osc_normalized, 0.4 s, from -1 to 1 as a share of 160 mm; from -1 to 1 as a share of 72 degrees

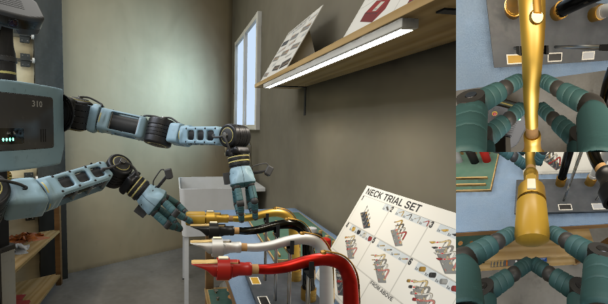R 516 138 175, 71 33 -62, 43 -90 0, 29, tips 18 -22 130, 19 23 130, -19 4 124, -19 -6 125. L 667 212 191, 22 -16 -96, 40 -88 24, 12, tips 19 13 130, 19 -15 131, -19 -14 131, -19 12 131. Base. Camera 923 -659 427, -34 94 -7, 94 34 1

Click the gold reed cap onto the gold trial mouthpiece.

[0.041, 0.021, 0.000, 0.000, 0.000, 0.000, 0.75, 0.000, 0.000, 0.000, 0.000, 0.000, 0.000, 0.000, 0.000, 0.000, 0.000, 0.000, 0.000, -0.019, -0.011, 0.003, 0.000, 0.000, 0.000, 1.00, 0.000, 0.000, 0.000, 0.000, 0.000, 0.000, 0.000, 0.000, 0.000, 0.000, 0.000, 0.000, 0.000, 0.000, 0.000]
